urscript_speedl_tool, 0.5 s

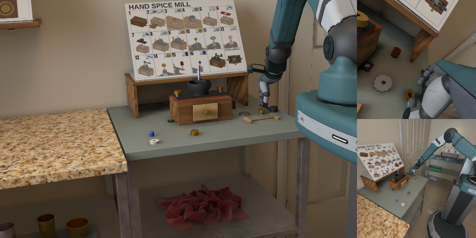R 280 402 1508, -9 100 0, 5 0 100, 21, tips 17 22 107, 16 73 108, 6 43 74. Base. Camera 1273, -1 28 96, 100 5 0

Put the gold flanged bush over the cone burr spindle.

speedl(in_tool([-0.005, 0.000, 0.053, 0.00, 0.00, 0.00]), a=5)
rq_move(198)
set_thumb([0.000, 0.000, 0.000])
set_index([0.000, 0.000, 0.000])
set_middle([0.000, 0.000, 0.000])
set_base([0.000, 0.000, 0.000])
